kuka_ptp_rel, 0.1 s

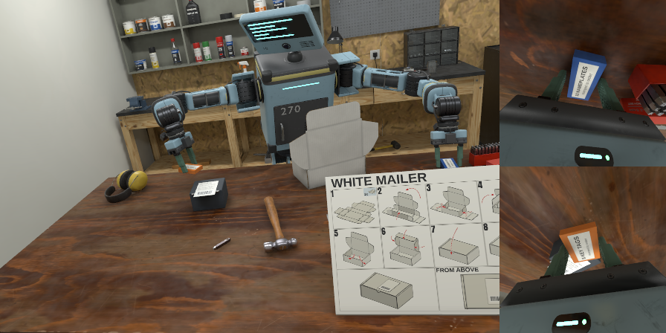R joints 126 77 -102 82 -77 87 -52, 478 -537 130, 10 18 -98, -84 55 1, 55. L joints 99 47 -82 63 -95 71 -5, 646 405 19, 24 -9 -97, 35 94 0, 60. Torso joints 453. Base. Camera 1860 -388 633, -93 5 -37, 12 98 -15

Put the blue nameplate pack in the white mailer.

R: PTP_REL {A1 1.01, A2 -1.71, A3 -1.30, A4 3.26, A5 0.65, A6 -0.15, A7 -1.81}
R: GRIP(45.6)
L: PTP_REL {A1 0.35, A2 0.00, A3 0.05, A4 0.10, A5 0.01, A6 0.37, A7 0.10}
L: GRIP(35.7)
